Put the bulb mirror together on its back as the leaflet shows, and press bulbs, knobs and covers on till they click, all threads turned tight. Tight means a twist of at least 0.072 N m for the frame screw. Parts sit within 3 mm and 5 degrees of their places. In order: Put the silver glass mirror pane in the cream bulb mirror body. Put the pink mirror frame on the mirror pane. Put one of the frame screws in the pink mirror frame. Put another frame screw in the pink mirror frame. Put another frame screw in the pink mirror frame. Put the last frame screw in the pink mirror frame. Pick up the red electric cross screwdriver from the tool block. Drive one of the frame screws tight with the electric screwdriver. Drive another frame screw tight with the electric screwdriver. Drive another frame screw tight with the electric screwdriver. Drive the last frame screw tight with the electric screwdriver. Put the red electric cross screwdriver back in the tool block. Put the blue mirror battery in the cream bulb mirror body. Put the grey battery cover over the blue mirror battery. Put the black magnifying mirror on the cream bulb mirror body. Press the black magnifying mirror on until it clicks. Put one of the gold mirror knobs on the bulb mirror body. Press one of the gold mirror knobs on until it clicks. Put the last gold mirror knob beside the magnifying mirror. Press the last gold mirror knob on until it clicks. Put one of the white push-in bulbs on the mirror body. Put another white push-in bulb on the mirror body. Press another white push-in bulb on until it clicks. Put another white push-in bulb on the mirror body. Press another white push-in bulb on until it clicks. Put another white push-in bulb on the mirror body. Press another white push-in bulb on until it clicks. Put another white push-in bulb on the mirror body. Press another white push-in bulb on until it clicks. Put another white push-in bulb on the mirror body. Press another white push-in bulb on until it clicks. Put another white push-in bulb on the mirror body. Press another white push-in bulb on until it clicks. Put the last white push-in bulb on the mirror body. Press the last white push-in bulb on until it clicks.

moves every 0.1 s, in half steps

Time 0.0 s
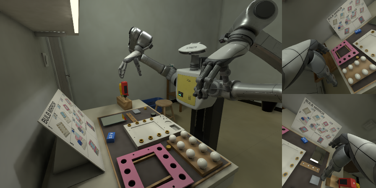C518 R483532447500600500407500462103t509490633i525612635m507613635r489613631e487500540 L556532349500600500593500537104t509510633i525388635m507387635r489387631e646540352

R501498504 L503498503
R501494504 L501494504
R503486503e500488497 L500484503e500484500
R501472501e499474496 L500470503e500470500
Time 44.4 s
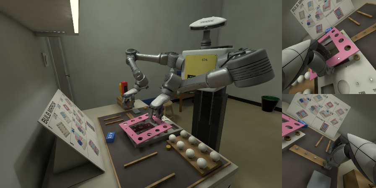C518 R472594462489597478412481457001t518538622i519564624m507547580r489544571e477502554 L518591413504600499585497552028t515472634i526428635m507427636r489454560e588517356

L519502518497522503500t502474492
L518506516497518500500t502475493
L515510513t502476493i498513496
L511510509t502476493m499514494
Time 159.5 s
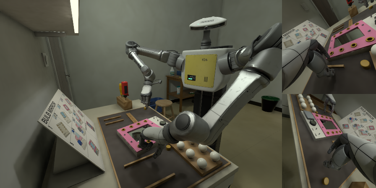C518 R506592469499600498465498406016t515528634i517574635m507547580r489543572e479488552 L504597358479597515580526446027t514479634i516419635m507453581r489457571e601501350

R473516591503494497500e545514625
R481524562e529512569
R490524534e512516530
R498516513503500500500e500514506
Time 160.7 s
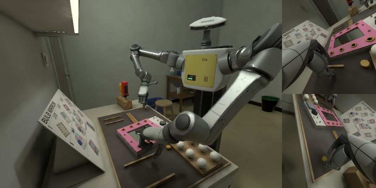C518 R502597483500600500468500405016t515528634i517574635m507547580r489543572e486492571 L504597358479597515580526446027t514479634i516419635m507453581r489457571e600501350

hold
R504508502
R507520502
R507526502
R503522500
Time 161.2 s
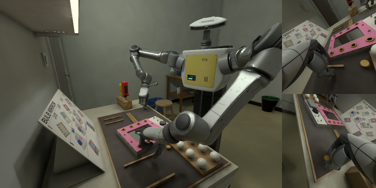C518 R503601484500600500468500405016t515528634i517574635m507547580r489543572e485494569 L504597358479597514580526446027t514479634i516419635m507453581r489457571e600501350

R503512500
hold
hold
Rt500502500i499499500
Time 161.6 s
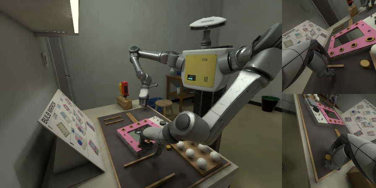C518 R503603484500600500468500405016t515528634i517574635m507547580r489543572e484496569 L504597358479597515580526446027t514479634i516419635m507453581r489457571e600501350

Rt501505500i500496500
hold
Rt501504500i500495500
Rt500503500i500495500
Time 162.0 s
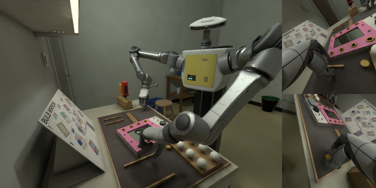C518 R503603484500600500468500405009t516533634i516570636m507547580r489543572e484496569 L504597358479597515580526446027t514479634i516419635m507453581r489457571e600501350

Rt500502499i500497499
Rt501515495i502486495m500500498r500500498
Rt502526490i504476490m500500496r500500497
R503496500t503529489i505474489r500500497
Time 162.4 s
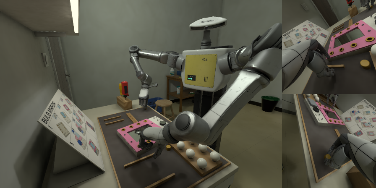C518 R503603484500600500468500405005t516535633i517567634m507547578r489543570e484496569 L504597358479597515580526446027t514479634i516419635m507453581r489457571e600501350

R503478500t503530487i505472487m500500497r500500497
R501460499t503529488i504471487m500500497r500500497
R504450493t503530486i498469485m500500497r500500497
R508450479t504530486m500500497r500500497
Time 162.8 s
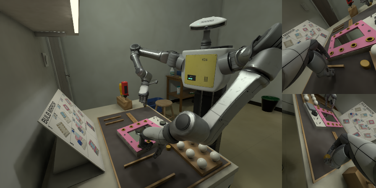C518 R503595483500600500468500405004t516537633i518566634m507547573r489543566e486492571 L504597358479597515580526446027t514479634i516419635m507453581r489457571e600501350

R516460447t503528488i505473488m500500497r500501497
R524476414t503524490i503476490m500500497r500501497
R530488395t500513495i501488495m500500497r500501497
R530494392t500510497i500491497m500501497
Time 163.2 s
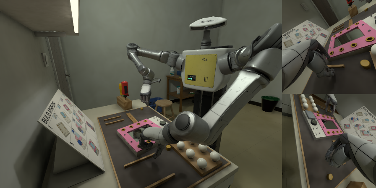C518 R506591468500600501468501405000t518546630i521556631m507547570r489544562e479491555 L504597358479597514580526446027t514479634i516419635m507453581r489457571e600501350

R526496413t498490504i496512504m500500510r500499509
R517498457i498510504
hold
hold
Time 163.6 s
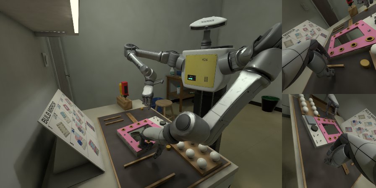C518 R510590457500600500468500405004t516536634i517566636m507547580r489543571e475493541 L504597358479597515580526446027t514479634i516419635m507453581r489457571e601501350

R500498503
Rt500499500
Ri500499500
R495500515t499496500i499503500
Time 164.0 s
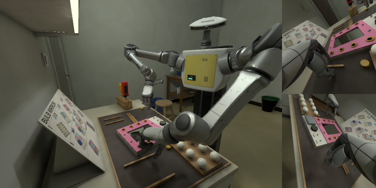C518 R509590456500600500468500405005t516535634i517566636m507547580r489543571e475493541 L504597358479597515580526446027t514479634i516419635m507453581r489457571e601501350

R486502535500502500500t499493500i499506500
R471504560500504500500t499493500i500507500
R459508576500504500500i500505500
R455512586500506500500
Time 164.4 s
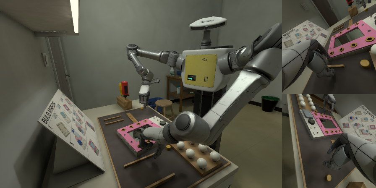C518 R503592469500600500466500406015t515528634i517573636m507547580r489543571e479492555 L504597358479597515580526446027t514479634i516419635m507453581r489457571e601501350

R453518588500506500500
R464524567500504500500
R479530542500504500500
R492524518e499506501
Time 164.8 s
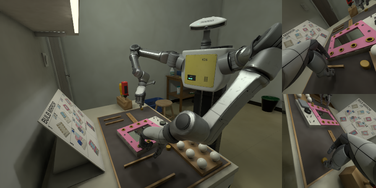C518 R496597482500600499462500407016t515528634i517573636m507547580r489543571e486493571 L504597358479597514580526446027t514479634i516419635m507453581r489457571e600501350

hold
hold
hold
hold
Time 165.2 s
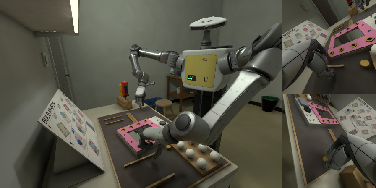C518 R496598482500600500462500407016t515528634i517573636m507547580r489543571e486493571 L504597358479597515580526446027t514479634i516419635m507453581r489457571e600501350

R501498501
R501502501
R501512501
R503520500
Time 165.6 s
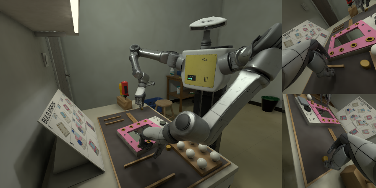C518 R496599482500600500462500407016t515528634i517573636m507547580r489543571e486493570 L504597358479597515580526446027t514479634i516419635m507453581r489457571e600501350

R503522500
R503518500
hold
hold
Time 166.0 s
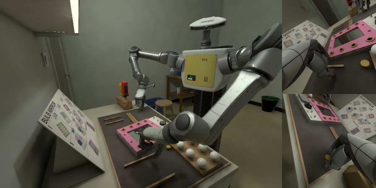C518 R496603482500600500462500407016t515528634i517573636m507547580r489543571e484496569 L504597358479597515580526446027t514479634i516419635m507453581r489457571e600501350

hold
hold
R503500500
Rt501502500i500497500
Rt501505500i500494500
